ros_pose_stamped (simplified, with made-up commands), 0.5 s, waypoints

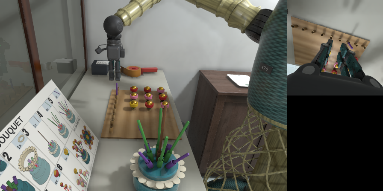R 733 -314 961, -2 3 -100, -14 -99 -3, 26. Base. Camera 778 611 1324, -18 -87 -45, -98 17 6
pose: {position: {x: 0.7330, y: -0.3142, z: 0.9606}, orientation: {x: -0.997, y: 0.070, z: 0.013, w: 0.016}}
gripper: {position: 0.0258}
base: {forward: 0.0000, left: 0.0000, turn_left: 0.000}

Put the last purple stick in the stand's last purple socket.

pose: {position: {x: 0.7359, y: -0.3872, z: 0.9256}, orientation: {x: -0.998, y: 0.070, z: -0.002, w: -0.001}}
